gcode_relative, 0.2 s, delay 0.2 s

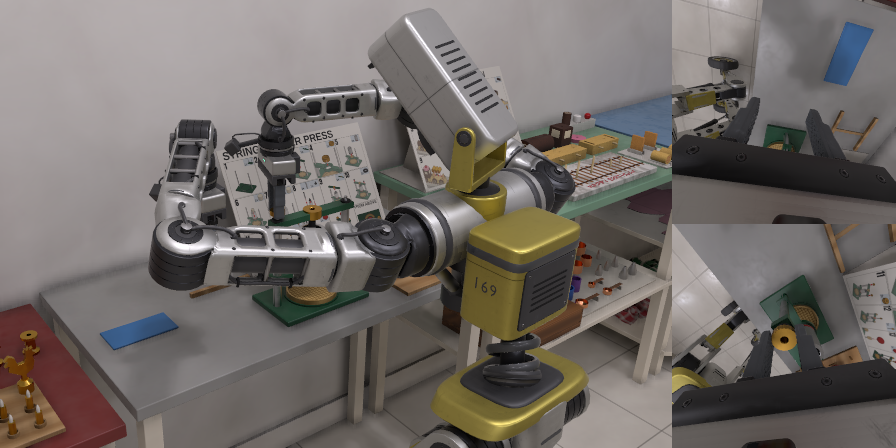R 427 130 239, 0 0 -100, 93 -36 0, 28. L 384 332 231, 0 0 -100, 100 -6 0, 59. Base. Camera -700 970 854, 68 -60 -42, -65 -76 3

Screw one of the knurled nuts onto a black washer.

T1 G91 G1 X0.7 Y-0.4 Z-0.1 A0.0 B0.0 C-22.4 S18.3
